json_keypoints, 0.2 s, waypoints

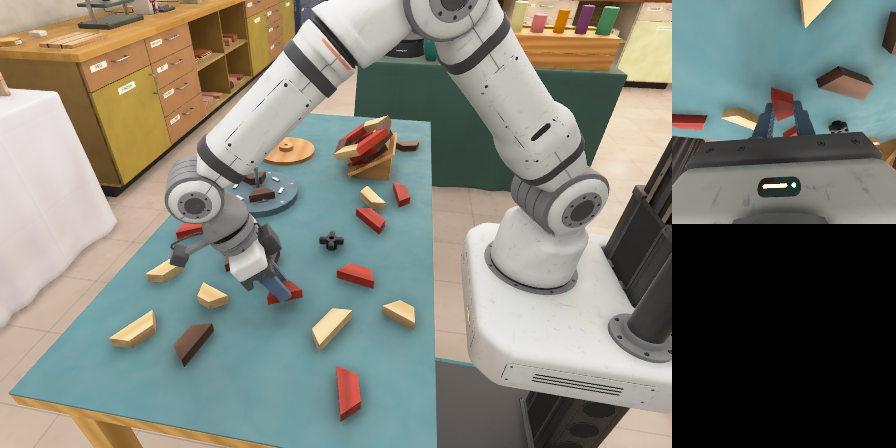R 494 186 41, -37 -20 -91, 47 -88 0, 27. Base. Camera 313 629 513, 16 -79 -59, -98 -19 0
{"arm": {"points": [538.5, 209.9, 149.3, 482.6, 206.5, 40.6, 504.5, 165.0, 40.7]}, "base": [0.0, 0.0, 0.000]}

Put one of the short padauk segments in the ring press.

{"arm": {"points": [554.7, 182.1, 178.5, 503.9, 171.5, 69.9, 512.0, 152.4, 69.9]}}
